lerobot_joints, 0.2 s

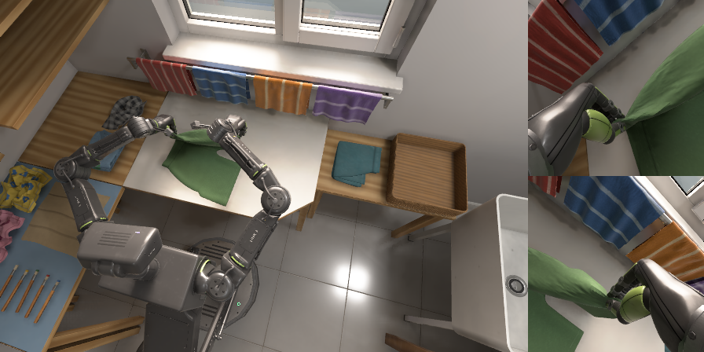R joints 111 25 -89 81 76 -82 57, 594 -84 970, 1 1 -100, 100 -1 1, 0, tips 16 32 123, 21 45 124, 5 43 123, -12 47 122, -27 49 109. L joints 107 45 -93 94 74 -74 51, 580 213 902, 0 1 -100, -100 0 0, 0, tips 16 -34 124, 22 -50 125, 3 -47 125, -12 -47 122, -28 -49 109. Torso joints 230. Base. Camera 80 -409 1887, 36 16 -92, 25 -97 -7
{"right_j1.pos": 110.9, "right_j2.pos": 24.7, "right_j3.pos": -88.6, "right_j4.pos": 80.6, "right_j5.pos": 75.7, "right_j6.pos": -81.5, "right_j7.pos": 57.5, "right_grip.pos": 0, "right_thumb_x.pos": 16.5, "right_thumb_y.pos": 31.7, "right_thumb_z.pos": 122.8, "right_index_x.pos": 20.8, "right_index_y.pos": 45.0, "right_index_z.pos": 123.7, "right_middle_x.pos": 4.9, "right_middle_y.pos": 43.3, "right_middle_z.pos": 123.2, "right_ring_x.pos": -12.4, "right_ring_y.pos": 47.3, "right_ring_z.pos": 122.0, "right_little_x.pos": -27.2, "right_little_y.pos": 48.7, "right_little_z.pos": 109.2, "left_j1.pos": 106.5, "left_j2.pos": 45.5, "left_j3.pos": -93.0, "left_j4.pos": 93.9, "left_j5.pos": 73.7, "left_j6.pos": -73.8, "left_j7.pos": 50.8, "left_grip.pos": 0, "left_thumb_x.pos": 16.5, "left_thumb_y.pos": -34.3, "left_thumb_z.pos": 124.3, "left_index_x.pos": 21.6, "left_index_y.pos": -49.7, "left_index_z.pos": 125.5, "left_middle_x.pos": 3.1, "left_middle_y.pos": -47.1, "left_middle_z.pos": 125.2, "left_ring_x.pos": -12.4, "left_ring_y.pos": -46.6, "left_ring_z.pos": 121.9, "left_little_x.pos": -27.8, "left_little_y.pos": -49.3, "left_little_z.pos": 109.5, "t1.pos": 230.1, "forward.pos": 0.0, "left.pos": 0.0, "turn_left.pos": 0.0}

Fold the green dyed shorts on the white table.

{"right_j1.pos": 110.4, "right_j2.pos": 24.1, "right_j3.pos": -88.7, "right_j4.pos": 79.1, "right_j5.pos": 75.7, "right_j6.pos": -81.0, "right_j7.pos": 56.6, "right_grip.pos": 0, "right_thumb_x.pos": 21.5, "right_thumb_y.pos": 71.9, "right_thumb_z.pos": 100.8, "right_index_x.pos": 17.7, "right_index_y.pos": 22.6, "right_index_z.pos": 110.3, "right_middle_x.pos": 5.0, "right_middle_y.pos": 34.9, "right_middle_z.pos": 117.5, "right_ring_x.pos": -12.4, "right_ring_y.pos": 47.6, "right_ring_z.pos": 122.0, "right_little_x.pos": -27.1, "right_little_y.pos": 49.4, "right_little_z.pos": 109.2, "left_j1.pos": 106.0, "left_j2.pos": 44.8, "left_j3.pos": -93.2, "left_j4.pos": 92.4, "left_j5.pos": 73.8, "left_j6.pos": -73.4, "left_j7.pos": 50.1, "left_grip.pos": 0, "left_thumb_x.pos": 22.3, "left_thumb_y.pos": -79.8, "left_thumb_z.pos": 98.0, "left_index_x.pos": 17.5, "left_index_y.pos": -23.0, "left_index_z.pos": 110.7, "left_middle_x.pos": 5.1, "left_middle_y.pos": -34.9, "left_middle_z.pos": 117.4, "left_ring_x.pos": -12.4, "left_ring_y.pos": -47.3, "left_ring_z.pos": 121.9, "left_little_x.pos": -27.8, "left_little_y.pos": -49.9, "left_little_z.pos": 109.4, "t1.pos": 230.1, "forward.pos": -42.0, "left.pos": 0.0, "turn_left.pos": 0.0}
